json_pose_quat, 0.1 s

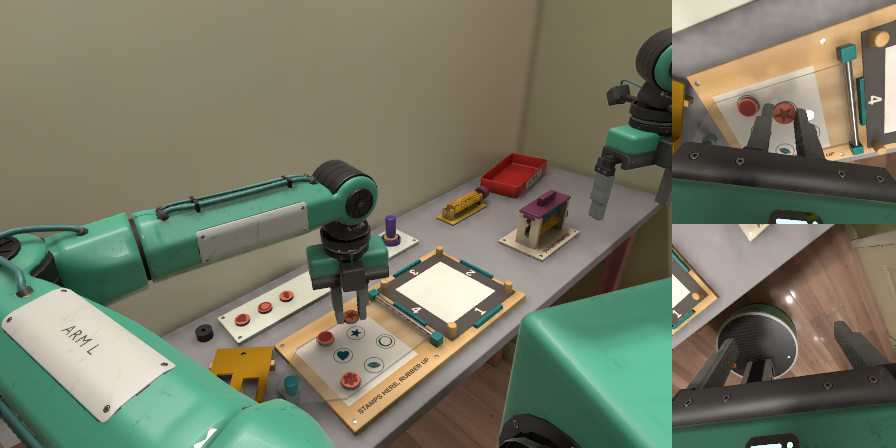R 465 -274 177, 0 0 -100, 0 -100 0, 110. L 498 169 59, 0 1 -100, -6 -100 -1, 24. Camera 2 282 518, 84 -17 -51, -24 -97 -7
{"right": {"position": [0.465, -0.274, 0.177], "rotation": [0.001, -1.000, 0.000, 0.001], "gripper": 0.110}, "left": {"position": [0.498, 0.169, 0.059], "rotation": [0.003, -1.000, 0.030, -0.002], "gripper": 0.024}}

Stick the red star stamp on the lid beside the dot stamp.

{"right": {"rotation": [0.000, -1.000, 0.000, 0.001]}, "left": {"position": [0.488, 0.166, 0.049], "rotation": [0.004, -1.000, 0.009, -0.001], "gripper": 0.022}}
